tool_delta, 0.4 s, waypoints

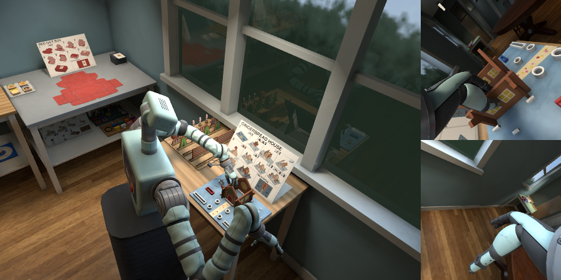R 262 1020 599, 0 100 0, 93 0 -35, 81, tips 13 -10 103, 18 89 104, 3 90 105. L 176 1225 1097, 8 99 -10, -66 13 74, 5, tips 12 -32 105, 19 -49 107, 3 -50 107. Base. Camera 1297, 3 64 77, 100 -5 0

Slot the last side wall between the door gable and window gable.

R500500500 L496511456500500500516t500509500i500492499m500492498 B500500500
